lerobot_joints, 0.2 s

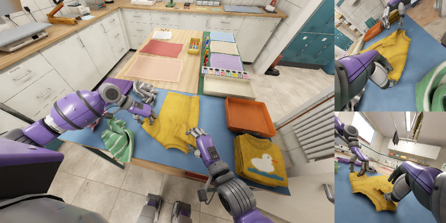R joints -15 25 -21 134 6 -16 18, 321 -36 53, 48 49 -72, 75 19 63, 38, tips 15 20 124, 21 73 126, 4 73 126, -13 73 122. L joints 34 53 -31 110 80 -67 -46, 382 183 16, 0 0 -100, -24 97 0, 28, tips 15 -26 124, 21 -70 125, 4 -69 125, -13 -64 122. Torso joints 497. Base. Camera 120 16 501, 58 13 -80, 21 -98 0
{"right_j1.pos": -15.4, "right_j2.pos": 24.6, "right_j3.pos": -21.1, "right_j4.pos": 133.5, "right_j5.pos": 6.4, "right_j6.pos": -16.0, "right_j7.pos": 18.2, "right_grip.pos": 39, "right_thumb_x.pos": 15.1, "right_thumb_y.pos": 20.5, "right_thumb_z.pos": 124.1, "right_index_x.pos": 20.8, "right_index_y.pos": 73.3, "right_index_z.pos": 125.6, "right_middle_x.pos": 3.9, "right_middle_y.pos": 73.0, "right_middle_z.pos": 125.6, "right_ring_x.pos": -12.9, "right_ring_y.pos": 73.5, "right_ring_z.pos": 122.0, "left_j1.pos": 34.5, "left_j2.pos": 53.0, "left_j3.pos": -30.9, "left_j4.pos": 110.3, "left_j5.pos": 79.8, "left_j6.pos": -67.1, "left_j7.pos": -45.7, "left_grip.pos": 30, "left_thumb_x.pos": 15.1, "left_thumb_y.pos": -25.7, "left_thumb_z.pos": 123.9, "left_index_x.pos": 20.9, "left_index_y.pos": -69.7, "left_index_z.pos": 125.3, "left_middle_x.pos": 3.9, "left_middle_y.pos": -68.7, "left_middle_z.pos": 124.9, "left_ring_x.pos": -12.8, "left_ring_y.pos": -63.9, "left_ring_z.pos": 121.9, "t1.pos": 496.7, "forward.pos": 0.0, "left.pos": 0.0, "turn_left.pos": 0.0}

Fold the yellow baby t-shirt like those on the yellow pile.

{"right_j1.pos": -7.7, "right_j2.pos": 26.8, "right_j3.pos": -23.1, "right_j4.pos": 137.1, "right_j5.pos": 8.6, "right_j6.pos": -28.6, "right_j7.pos": 18.5, "right_grip.pos": 40, "right_thumb_x.pos": 14.6, "right_thumb_y.pos": 20.7, "right_thumb_z.pos": 124.5, "right_index_x.pos": 20.6, "right_index_y.pos": 73.4, "right_index_z.pos": 125.7, "right_middle_x.pos": 3.9, "right_middle_y.pos": 73.2, "right_middle_z.pos": 125.6, "right_ring_x.pos": -12.8, "right_ring_y.pos": 73.1, "right_ring_z.pos": 121.4, "left_j1.pos": 34.5, "left_j2.pos": 53.0, "left_j3.pos": -31.0, "left_j4.pos": 110.2, "left_j5.pos": 79.7, "left_j6.pos": -67.2, "left_j7.pos": -45.7, "left_grip.pos": 30, "left_thumb_x.pos": 15.3, "left_thumb_y.pos": -25.5, "left_thumb_z.pos": 123.9, "left_index_x.pos": 21.1, "left_index_y.pos": -70.1, "left_index_z.pos": 125.5, "left_middle_x.pos": 4.1, "left_middle_y.pos": -69.2, "left_middle_z.pos": 124.5, "left_ring_x.pos": -12.9, "left_ring_y.pos": -64.4, "left_ring_z.pos": 121.9, "t1.pos": 496.6, "forward.pos": 0.1, "left.pos": 0.0, "turn_left.pos": 0.0}
